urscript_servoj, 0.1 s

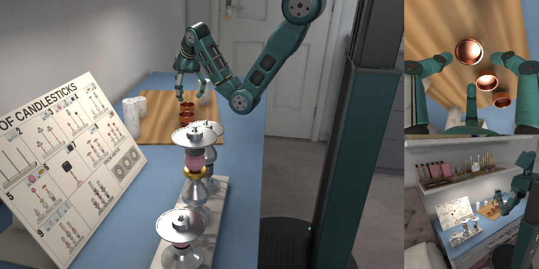R joints 12 21 125 -20 -108 -162, 457 -119 850, 1 0 -100, -73 68 0, 69, tips 0 -43 153, 37 21 152, -37 21 152. Torso joints 557. Base. Camera 112 1040 1285, 21 -87 -45, -97 -24 1
servoj([0.2170, 0.3631, 2.1739, -0.3459, -1.8873, -2.8267])
rq_move(137)
set_thumb([0.000, -0.043, 0.153])
set_index([0.037, 0.021, 0.152])
set_middle([-0.037, 0.021, 0.152])
set_torso([0.557])
set_base([0.000, 0.000, 0.0000])

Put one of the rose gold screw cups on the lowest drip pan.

servoj([0.2385, 0.3404, 2.1265, -0.3482, -1.8215, -2.8010])
set_index([0.036, 0.021, 0.152])
set_base([0.000, 0.000, 0.0001])
